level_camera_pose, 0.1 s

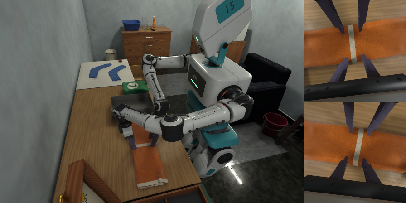R 15 770 679, -19 98 -4, -23 -1 97, 50. L -91 770 655, 19 98 5, 24 0 -97, 50. Base. Camera 1592, 1 58 81, 100 -2 0
R504693420481598496477499597050 L477693414519598505524500403050 B500500500

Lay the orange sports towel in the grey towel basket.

R504695420481598496477500597050 L478695414519598505524500403050
